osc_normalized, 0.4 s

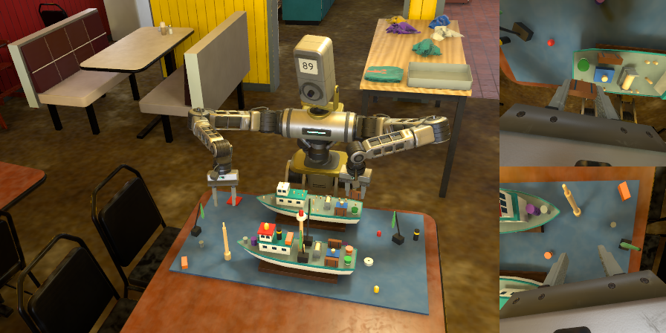R 476 -285 184, 27 7 -96, 24 -97 -1, 56. L 310 180 167, -17 3 -98, -14 -99 -1, 45. Base. Camera 1723 229 1212, -80 -26 -55, -27 96 -6

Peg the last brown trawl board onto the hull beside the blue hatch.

[0.397, -0.413, -0.085, 0.050, -0.159, 0.155, -0.01, -0.286, -0.258, -0.198, -0.007, 0.002, 0.196, 0.36, 0.000, 0.000, 0.000]
